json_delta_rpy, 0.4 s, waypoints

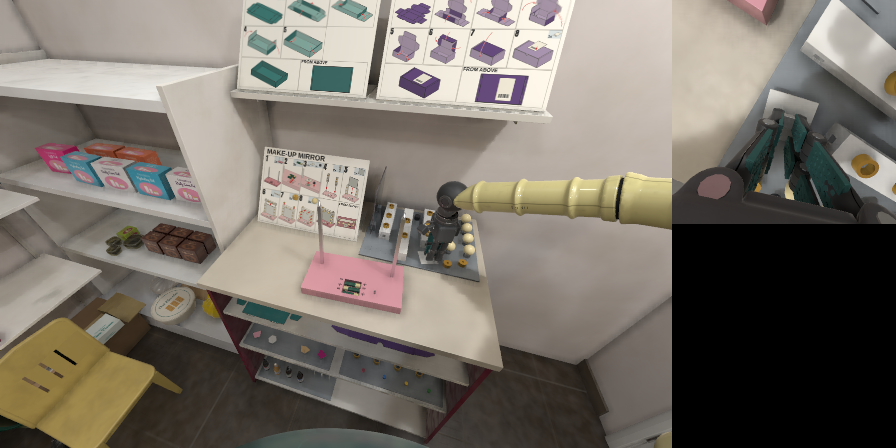R 779 -292 40, 0 0 -100, 100 3 0, 13. Base. Camera 137 4 677, 78 4 -63, 5 -100 0

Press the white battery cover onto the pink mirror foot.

{"arm": {"position": {"x": -65.9, "y": 24.0, "z": 37.5}, "rotation": {"roll": 1.9, "pitch": -2.1, "yaw": -0.9}, "grip": 0.00}, "base": {"forward": 0.2, "left": 0.0, "turn_left": 0.0}}
